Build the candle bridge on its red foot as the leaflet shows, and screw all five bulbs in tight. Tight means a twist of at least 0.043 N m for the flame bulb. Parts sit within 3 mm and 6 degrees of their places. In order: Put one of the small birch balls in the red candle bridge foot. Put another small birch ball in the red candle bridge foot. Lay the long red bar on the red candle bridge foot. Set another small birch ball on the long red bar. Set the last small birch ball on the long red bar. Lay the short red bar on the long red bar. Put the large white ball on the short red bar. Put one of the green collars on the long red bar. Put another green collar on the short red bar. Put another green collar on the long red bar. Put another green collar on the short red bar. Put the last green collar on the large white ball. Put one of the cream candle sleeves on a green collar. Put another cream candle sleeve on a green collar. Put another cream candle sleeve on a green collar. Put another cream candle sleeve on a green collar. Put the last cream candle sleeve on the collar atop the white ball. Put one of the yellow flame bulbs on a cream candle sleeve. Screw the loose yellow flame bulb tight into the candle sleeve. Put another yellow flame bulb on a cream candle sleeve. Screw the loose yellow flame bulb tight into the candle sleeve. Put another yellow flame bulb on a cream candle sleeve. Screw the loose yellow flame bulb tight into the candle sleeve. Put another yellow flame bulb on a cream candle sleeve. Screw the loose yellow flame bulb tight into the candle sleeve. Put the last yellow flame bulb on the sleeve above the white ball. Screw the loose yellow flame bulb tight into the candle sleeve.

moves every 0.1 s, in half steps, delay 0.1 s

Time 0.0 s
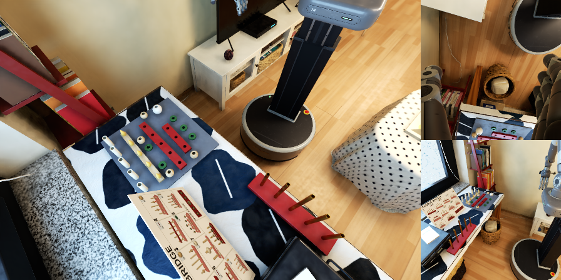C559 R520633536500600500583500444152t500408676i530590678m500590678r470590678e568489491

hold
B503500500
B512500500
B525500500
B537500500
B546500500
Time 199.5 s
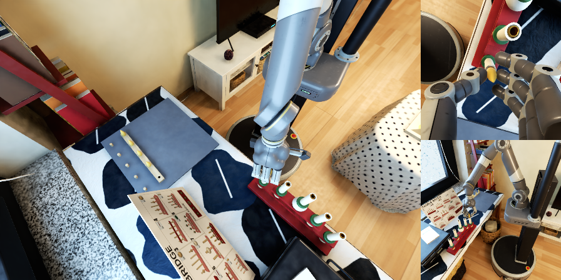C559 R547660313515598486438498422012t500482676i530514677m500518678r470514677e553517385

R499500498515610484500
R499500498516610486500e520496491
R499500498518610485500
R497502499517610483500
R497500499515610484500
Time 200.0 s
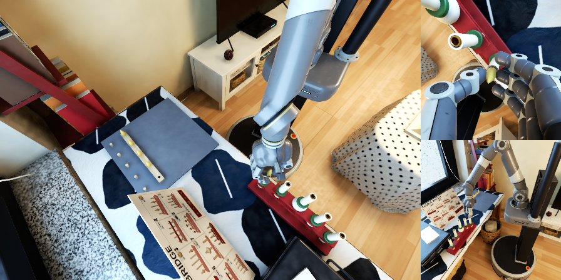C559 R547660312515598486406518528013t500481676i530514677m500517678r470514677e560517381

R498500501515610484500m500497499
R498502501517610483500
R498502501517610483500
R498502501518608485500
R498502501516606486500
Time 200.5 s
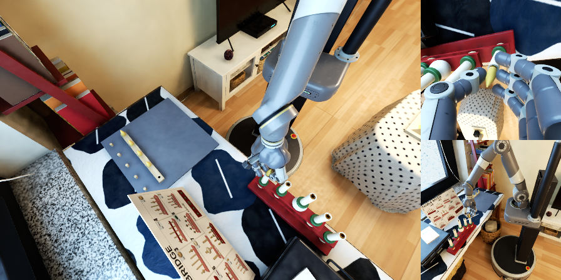C559 R547660312515598486472518594013t500482676i530514677m500518678r470514677e567516378

R498502501516606486500
R498500501515606484500
R498500501515602484500
R501502502511568490500
R501500502505526496500
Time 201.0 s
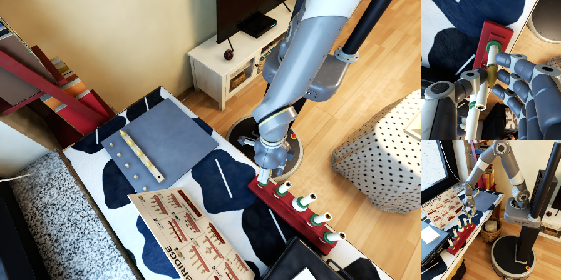C559 R547660312515598485559503581013t500483675i530514677m500519678r470514677e573517375

R501500502
Rm500494498
Rt500504499m500495499
R501500502498494501500t500502499m500498499
R501500502499486503500t500499500m500501500
R501500502494454507500t500498500i500502500m500502500r500502500
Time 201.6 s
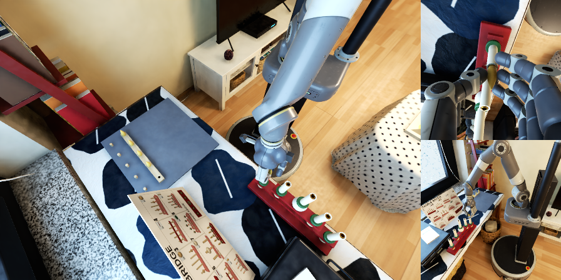C559 R547660312515598485558503581013t500482676i530514677m500519678r470514677e573517375

R502500499488416513500t500497500i500504500m500503500r500504500
R502500499484396514500t500497500i500504500m500504500r500505500
R500500500485392516500m500501500
R500498500483392517500e470498517
R500498500482392515500t500498500r500501500
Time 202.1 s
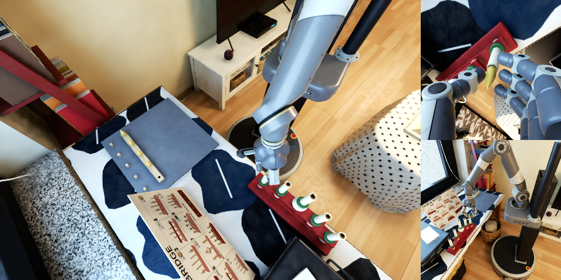C559 R547660312514598486476517596021t500479676i530518677m500523678r470518677e567516378

R499498503484392514500i500502501r500502501
R500500500485392516500
R502500499485394516500t500499500i500502501r500502501
R500500500484394514500
R498500501484392514500i500501500
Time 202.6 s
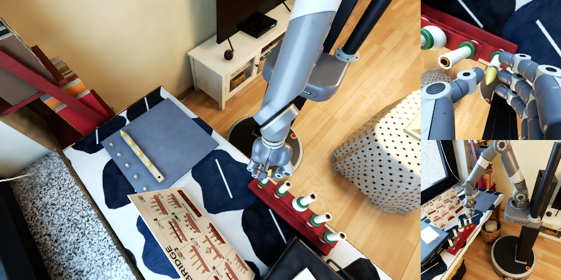C559 R547660312514598486402516514022t500477676i530520678m500522678r470521678e560516381

R498500501482390515500i500501500
R501500502483388517500
R501500502483388517500
R500500500485388516500
R498500501485388516500
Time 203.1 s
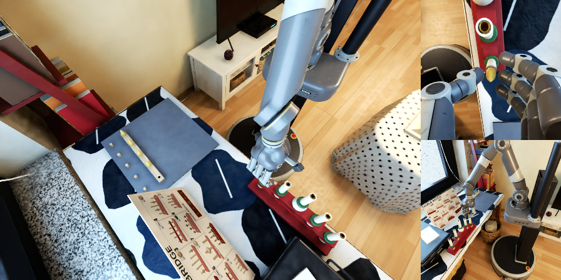C559 R547660312514598486442497419022t500477676i530521678m500522678r470521678e553517385

R500500500483388517500
R500500500482388515500e460510519
R498498501485386516500
R498500501485388516500
R500500500483388517500
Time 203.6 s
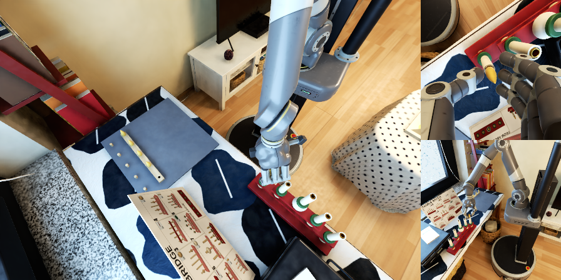C559 R547660313514598486536481409022t500477676i530521678m500522678r470521678e543520389

R500500500483388517500
R500500500485388516500
R499500498485388516500
R499500498482388515500t500505500i500495500m500494500r500495500
R500500500482388515500
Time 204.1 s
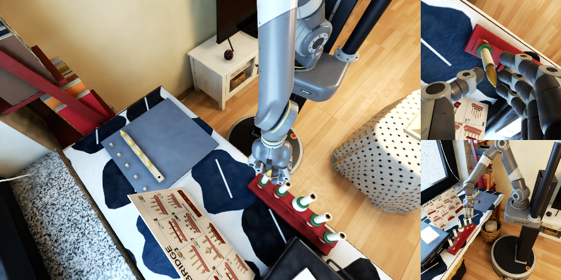C559 R547660312514598486599485494022t500477676i530521678m500522678r470521678e532524394

R500500500486404514500t500505500i500495500m500494500r500495500
R500500500493442509500t500505500i500495500m500499499r500495500
R500500500497480503500t500501500i500500499m500497499r500499500
R500500500500502500500t500503498i500500499m500495498r500499499
R500500500503526497500t500505498i500500499m500494498r500499499
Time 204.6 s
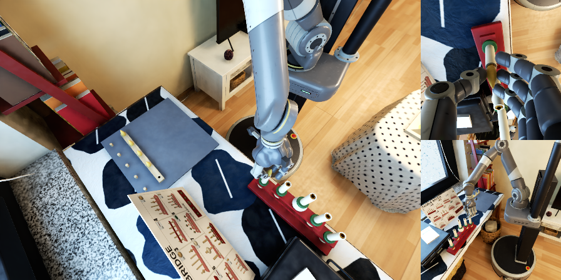C559 R547660312515598486586494551014t500482676i530515677m500519679r470514678e527527396

R500500500509566490500t500505498i500499500
R501500502514598486500i500498500m500494498r500499499
R501500502517610483500
R500500500517610483500r500499500
R500500500517608483500
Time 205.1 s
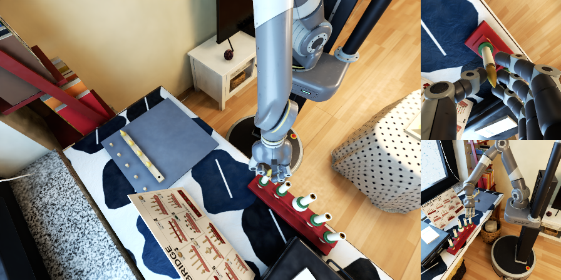C559 R547660313515598486592481465013t500483675i530514677m500519679r470513677e536522392

R500500500515608484500m500493498
R500500500516608486500
R500500500518608485500
R502500499515610484500
R500500500515610484500
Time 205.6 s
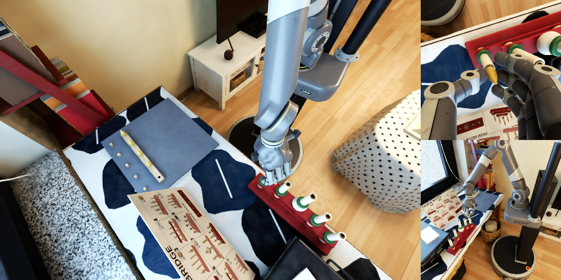C559 R547660313515598486522483404012t500483675i530513677m500518679r470513677e547519388

R500500500515608484500
R499500498517608483500
R499500498517608483500
R499500498516608486500
R500500500516608486500e522496490
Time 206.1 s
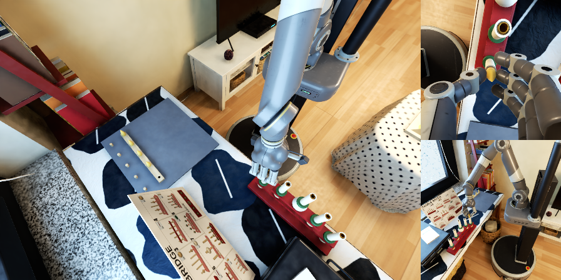C559 R547660312515598486425502434012t500481676i530513677m500517678r470513677e555517383

R500500500515608484500t500507498m500496499
R500500500515610484500
R500500500517608483500
R499500498517608483500
R499502498517608483500
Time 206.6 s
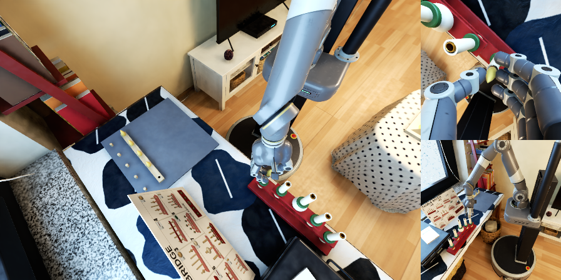C559 R547660312515598485407519533013t500481676i530513677m500517678r470513677e562516380

R499502498516608486500
R499502498516610486500
R498502501515610484500
R498502501517608483500
R498502501517608483500
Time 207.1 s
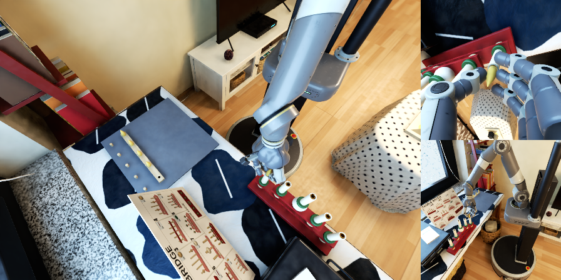C559 R547660312515598485498515599013t500482676i530513677m500518679r470513677e569516377

R498502501514592486500
R500500500508548493500
hold
R501502502500500500500
hold
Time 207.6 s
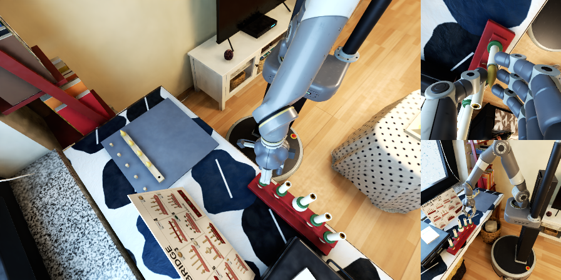C559 R547660312515598486540507592012t500483676i530513677m500519679r470513677e572517375

hold
R500502500498494501500t500503499m500496499
R501500502497482503500t500501500m500499500
R501500502493446509500t500499500i500501500m500501500r500501500
R500500500488410513500t500497500i500503500m500503500r500503500
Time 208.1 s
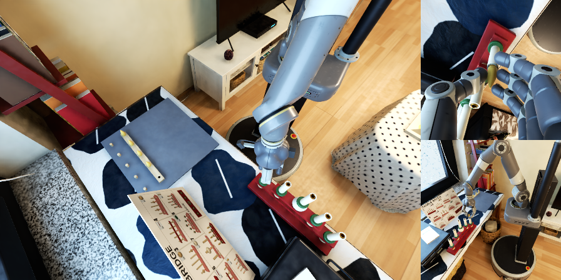C559 R547660312514598485528510595014t500482676i530513677m500519679r470513677e571517376

R500500500484394514500t500496500i500505500m500504500r500505500
R500500500482390515500t500495499i500505500m500504499r500506500e469498516
R501500502483392517500i500504501m500501500r500505501
R501498502485392516500t500498500i500503501m500499499r500504501
R500498500485392516500
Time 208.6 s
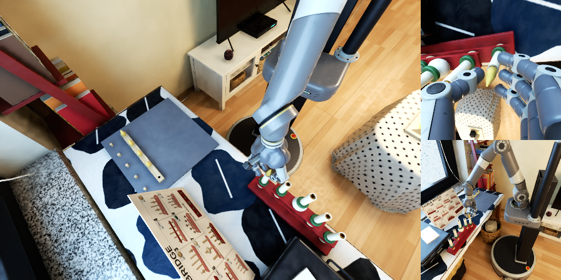C559 R547660312514598486425520563023t500477676i530520678m500523679r470520678e564516379

R499500498484392514500i500502500
R500500500484392514500r500501500
R501500502484392514500i500501500
R501500502483392517500
R498500501483394517500e468504516
